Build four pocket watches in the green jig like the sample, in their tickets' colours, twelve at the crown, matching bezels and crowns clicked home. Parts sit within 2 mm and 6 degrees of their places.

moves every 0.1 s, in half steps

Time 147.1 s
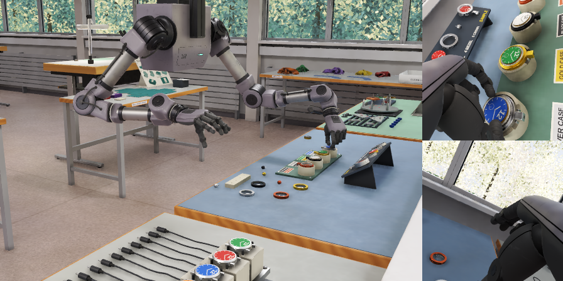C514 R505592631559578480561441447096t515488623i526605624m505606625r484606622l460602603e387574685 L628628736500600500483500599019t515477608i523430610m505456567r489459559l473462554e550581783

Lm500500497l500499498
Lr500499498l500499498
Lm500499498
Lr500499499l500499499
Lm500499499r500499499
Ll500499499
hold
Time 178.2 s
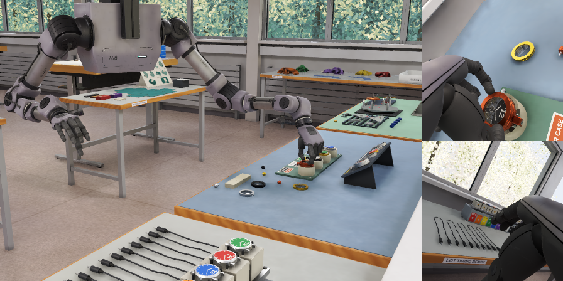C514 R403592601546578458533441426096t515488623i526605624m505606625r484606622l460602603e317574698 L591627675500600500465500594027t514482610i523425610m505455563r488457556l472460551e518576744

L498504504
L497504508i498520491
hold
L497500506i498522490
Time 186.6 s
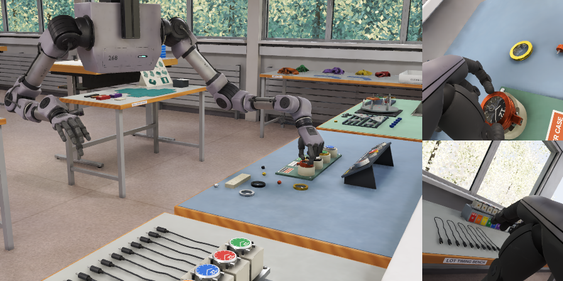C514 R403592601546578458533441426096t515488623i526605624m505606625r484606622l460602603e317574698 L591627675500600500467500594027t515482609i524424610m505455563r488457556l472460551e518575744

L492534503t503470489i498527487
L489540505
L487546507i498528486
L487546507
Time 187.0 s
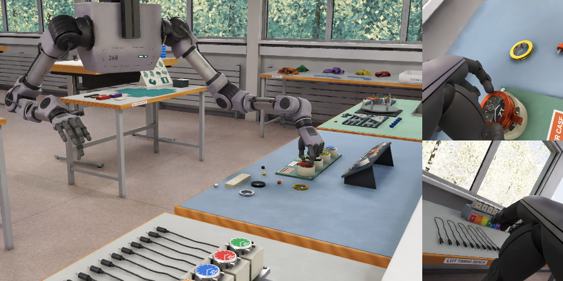C514 R403592601546578458533441426096t515488623i526605624m505606625r484606622l460602603e318574698 L592628675501600499467501595028t515482607i524423609m505455563r488457556l472460551e518576744

L487544507
L489530505502498502500
L492518503
L494508499
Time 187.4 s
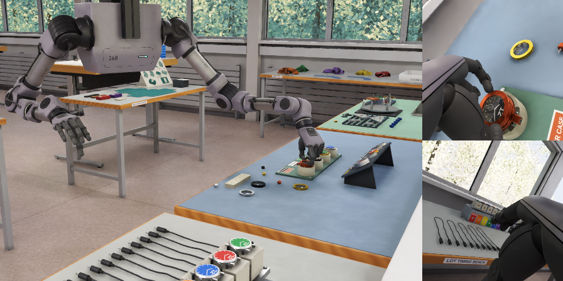C514 R403592601546578458533441426096t515488623i526605624m505606625r484606622l460602603e318574698 L592628675501600500467501594027t513481608i524423607m505455563r488457556l472460551e518576744

L498500496
L501498494t505469488i498528488
L500498496500498500500
L500496496
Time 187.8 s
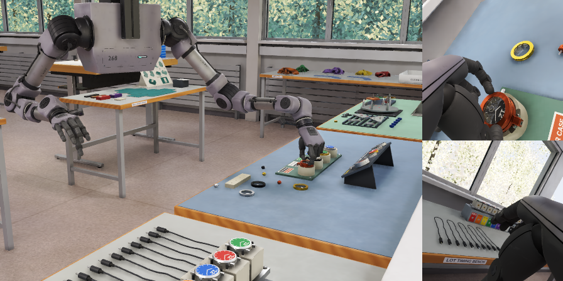C514 R403592601546578458533441426096t515488623i526605624m505606625r484606622l460602603e317574698 L592627675500600500466500594027t513482609i524425609m505455563r488457556l472460551e518576743

L500496498500498500500t506470487i498526487
L498498500t506471488i498525488
L498500504500498500500
Lt505472489i498524489
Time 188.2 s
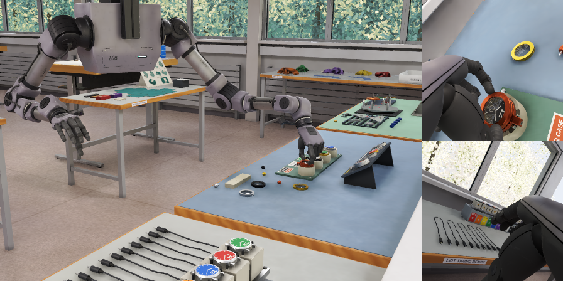C514 R403592601546578458533441426096t515488623i526605624m505606625r484606622l460602603e317574698 L591627675500600500465500594027t513481609i524424610m505455563r488457556l472460551e518576744

L500500502t505473489
hold
hold
L500502504
L497504508t505474490
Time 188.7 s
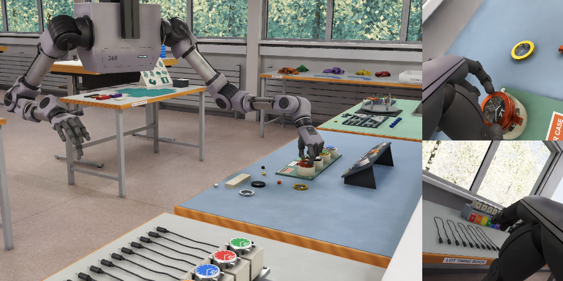C514 R403592601546578458533441426096t515488623i526605624m505606625r484606622l460602603e317574698 L591627675500600500465500594027t513481609i524424610m505455563r488457556l472460551e518576744

hold
L497502506t505472489i498527486
L499498506t505471487i498529484
L500498504
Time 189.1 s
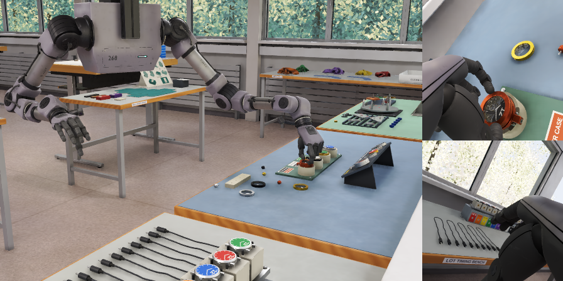C514 R403592600546578458533441426096t515488623i526605624m505606625r484606622l460602603e317574698 L591627676500600500465500594026t513480609i524423610m505455563r488457556l472460551e518576745

L500500500t506470487
L500502498
hold
L500500498
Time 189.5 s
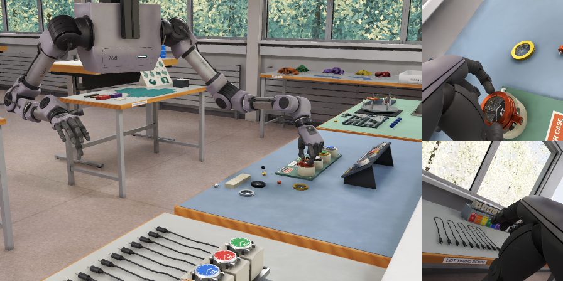C514 R403592601546578458533441426096t515488623i526605624m505606625r484606622l460602603e317574698 L591627675500600500465500594026t514480609i524423610m505455563r488457556l472460551e518576744

hold
hold
L500494500500502500500t505472488i498528485
L500490500498504500500t504477491i498524488
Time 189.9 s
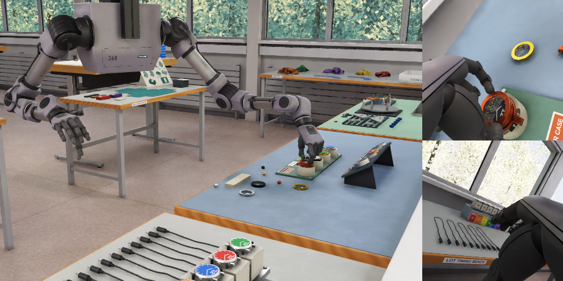C514 R403592601546578458533441426096t515488623i526605624m505606625r484606622l460602603e317574698 L591626675500600500465500594026t514480609i524423610m505455563r488457556l472460551e518576744

L500490500498504500500t503481493i498520491
L500494500t503484495i499517493
Lt503485495i499515493
L502502500t503487496i499514494
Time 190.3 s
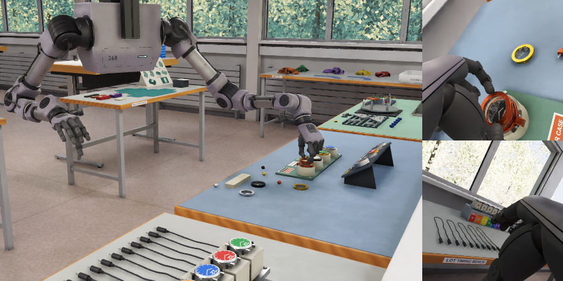C514 R403592601546578458533441426096t515488623i526605624m505606625r484606622l460602603e317574698 L591625675500600500467500594027t514481609i524424610m505455563r488457556l472460551e519575745

L502510500t502488497i499513495
L500514500i499512495
L498512500t502489497
L500508500i499511496
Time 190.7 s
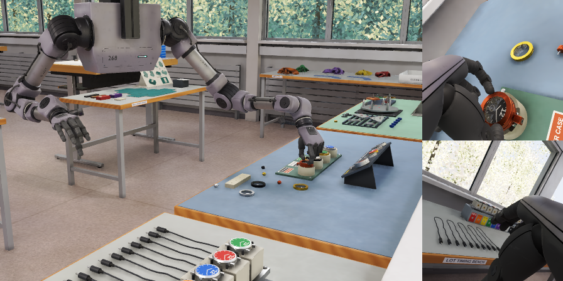C514 R403592601546578458533441426096t515488623i526605624m505606625r484606622l460602603e317574698 L591627675500600499467501594027t514482609i524424610m505455563r488457556l472460551e518575744

Li499510496
Lt501489498
L498502500
hold
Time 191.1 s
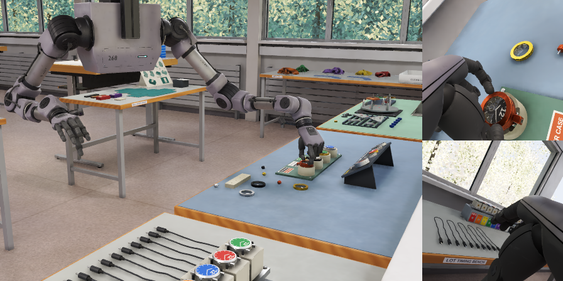C514 R403592601546578458533441426096t515488623i526605624m505606625r484606622l460602603e317574698 L591627675500600499467501594027t514482609i524424609m505455563r488457556l472460551e518575744

Lt502486497i499512496m500500501r500500501l500500501
L496504500t503477493i499520492m500500502l500501501
L494506499t504469488i498527486m500500501
L492512501
L492518503m500500499
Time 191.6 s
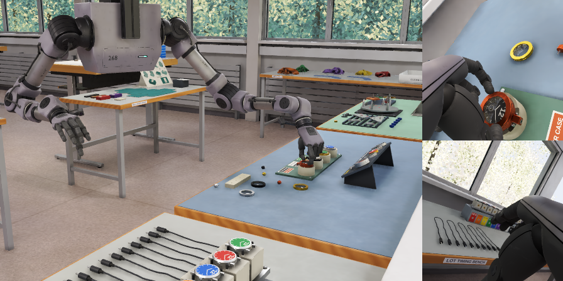C514 R403592601546578458533441426096t515488623i526605624m505606625r484606622l460602603e317574698 L591627675501600499467501594027t513481609i524424609m505455564r488457556l472460552e518576744

L492526503t505470488r500500499l500499499
L489532505i498527487
L487538507502500502500
L487542507
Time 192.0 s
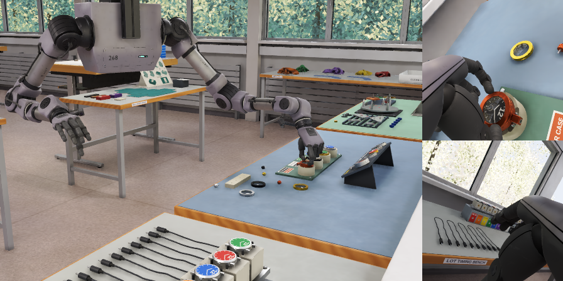C514 R403592601546578458533441426096t515488623i526605624m505606625r484606622l460602603e318574698 L591628675501600499467501594027t513482608i524424608m505455563r488457556l472460551e518576744

L487544509
hold
hold
L487530507
L489518505
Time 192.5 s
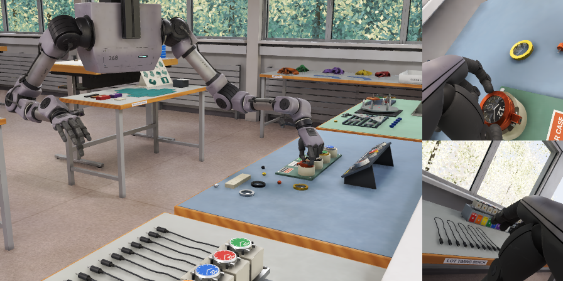C514 R403592601546578458533441426096t515488623i526605624m505606625r484606622l460602603e318574698 L592628675501600499467501594027t513482607i524424608m505455563r488457556l472459551e518576744

L494508499
L499500494
L501498494
L500498496500498500500
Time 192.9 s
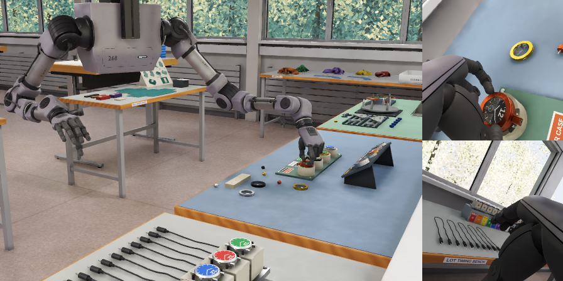C514 R403592601546578458533441426096t515488623i526605624m505606625r484606622l460602603e317574698 L591628675500600500467500594027t512482609i524425609m505455563r488457556l472459551e518576743

L500496496
L498494498498498500500t506471488i498524488
L498496500498498500500t506472489i498524489
L498498504500498500500t506473489i498523489
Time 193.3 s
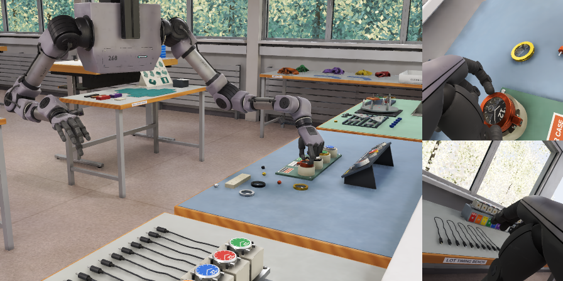C514 R403592601546578458533441426096t515488623i526605624m505606625r484606622l460602603e317574698 L591627675500600500465500594027t512482609i523425610m505455563r488457556l472459551e518576744

Lt506474490i498522490
hold
Lt505475491
Lt505476491
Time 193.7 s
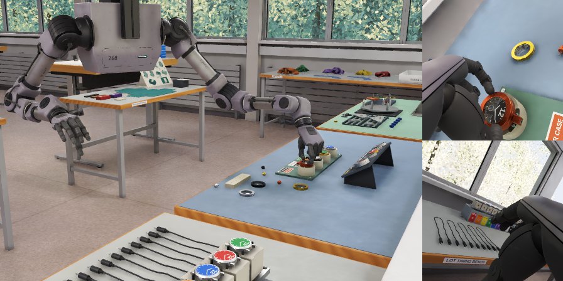C514 R403592601546578458533441426096t515488623i526605624m505606625r484606622l460602603e317574698 L591627675500600500465500594027t513481609i524424610m505455563r488457556l472459551e518576744

hold
L500502498i498522490
L502502498
L500506498
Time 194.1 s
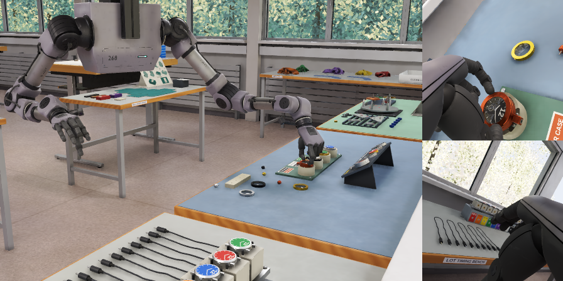C514 R403592601546578458533441426096t515488623i526605624m505606625r484606622l460602603e317574698 L591627675500600500465500594027t513481609i524424610m505455563r488457556l472459551e518576744

L500508498
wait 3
Lt502487497i499511496
Lt500501500i500501500
Li500499500
